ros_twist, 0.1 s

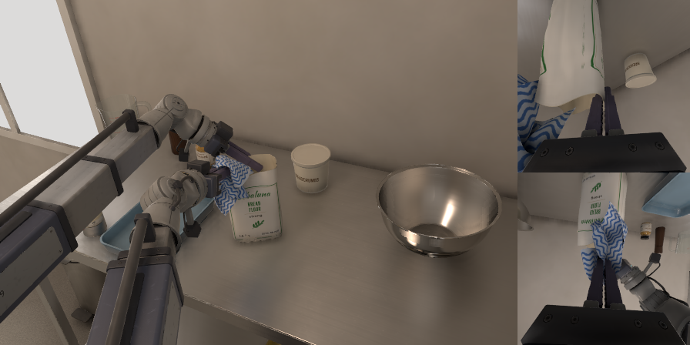R 646 93 1144, 91 14 -38, -15 99 0, 3. L 781 100 1070, 40 -61 -69, 84 55 0, 3. Camera -63 -463 1746, 69 46 -57, 49 -87 -10

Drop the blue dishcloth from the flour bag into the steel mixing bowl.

right_twist: {linear: {x: 0.028, y: -0.136, z: 0.125}, angular: {x: 0.04, y: -0.55, z: -0.34}}
right_gripper: {position: 0.005}
left_twist: {linear: {x: 0.000, y: 0.000, z: 0.000}, angular: {x: 0.00, y: 0.00, z: 0.00}}
left_gripper: {position: 0.006}
